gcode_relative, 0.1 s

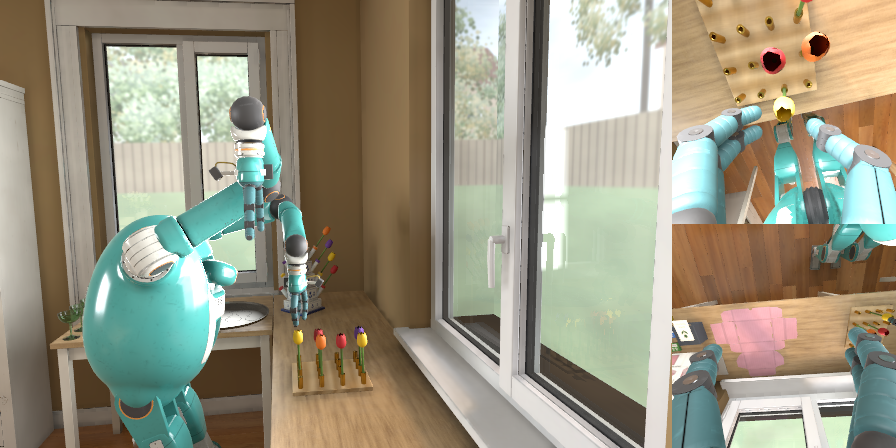R 288 -418 557, 0 0 -100, 0 100 0, 126, tips 0 -75 146, 12 74 147, -12 74 147. L 382 20 218, 0 0 -100, -26 -96 -1, 46, tips 0 32 145, 12 -31 146, -12 -31 147. Base. Camera 366 -1341 656, 10 99 -10, 99 -11 -2

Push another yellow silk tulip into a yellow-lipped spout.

T2 G91 G1 X0.0 Y-0.1 Z0.5 A0.0 B0.0 C1.7 S45.9
